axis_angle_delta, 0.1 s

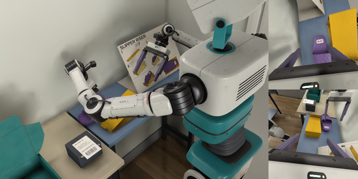R 497 -11 168, -6 71 -71, 100 8 0, 126. L 628 231 97, 16 -42 -89, -99 -7 -14, 119. Base. Camera -398 766 964, 63 -49 -60, -65 -76 -6

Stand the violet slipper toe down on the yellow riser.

right position: 0.0 0.0 0.0
left position: -1.9 2.4 -1.3; rotation: -0.01 1.00 0.01 5.9; gripper: 11.3
base: 0.0 0.0 0.0
